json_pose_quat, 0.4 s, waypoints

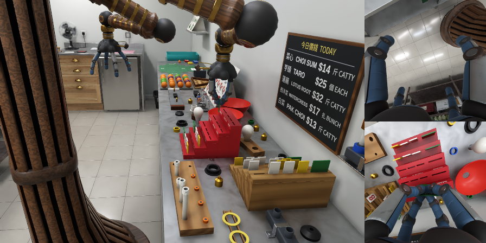R 620 -130 234, 0 0 -100, 100 8 0, 5, tips 0 -12 179, 12 -1 178, -1 13 178, -12 1 179. L 300 503 278, 0 0 -100, 0 -100 0, 195, tips 0 110 179, 110 0 179, 0 -110 179, -110 0 179. Base. Camera -86 -1006 602, 46 79 -39, 87 -50 2
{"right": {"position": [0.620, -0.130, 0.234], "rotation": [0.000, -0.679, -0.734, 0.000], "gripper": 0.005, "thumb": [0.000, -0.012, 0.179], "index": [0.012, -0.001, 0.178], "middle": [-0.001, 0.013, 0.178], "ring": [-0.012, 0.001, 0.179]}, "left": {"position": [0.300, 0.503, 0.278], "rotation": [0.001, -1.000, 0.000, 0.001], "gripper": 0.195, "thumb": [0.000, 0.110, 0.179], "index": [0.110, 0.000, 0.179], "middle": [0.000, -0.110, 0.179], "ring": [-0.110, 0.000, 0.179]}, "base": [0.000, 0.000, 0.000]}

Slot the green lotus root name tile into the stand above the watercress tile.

{"right": {"position": [0.592, -0.061, 0.194], "rotation": [0.002, -0.569, -0.823, -0.002], "gripper": 0.000, "thumb": [0.000, 0.000, 0.171], "index": [-0.003, 0.001, 0.169], "middle": [0.000, -0.004, 0.168], "ring": [0.007, -0.002, 0.168]}, "left": {"position": [0.299, 0.504, 0.277], "rotation": [0.000, -1.000, 0.000, 0.000]}}
